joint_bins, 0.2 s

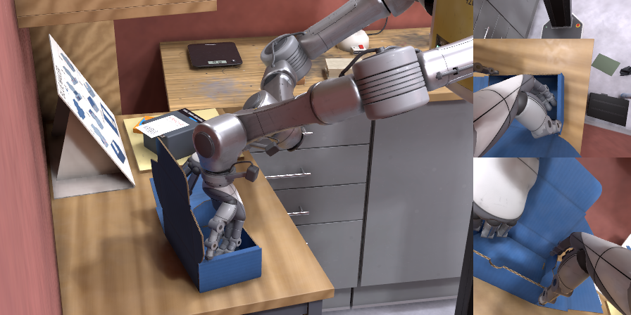R joints 51 25 -70 94 10 -74 80, 692 2 70, 17 1 -99, 98 6 17, 90, tips 10 1 136, 25 100 138, 7 114 134, -11 106 131. L joints 84 38 -102 82 94 -60 -77, 712 193 70, 45 42 -79, 57 55 62, 29, tips 15 -27 134, 25 -73 135, 7 -72 135, -11 -73 131. Torso joints 863. Base. Camera 985 1333 911, -23 -85 -47, -96 27 -1

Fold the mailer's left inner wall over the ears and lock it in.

128 128 128 128 128 128 128 179 129 130 128 128 128 128 128 128 128 128 128 128 129 126 125 126 125 128 143 32 129 123 127 128 132 127 128 130 127 128 133 128 128 128 128 128
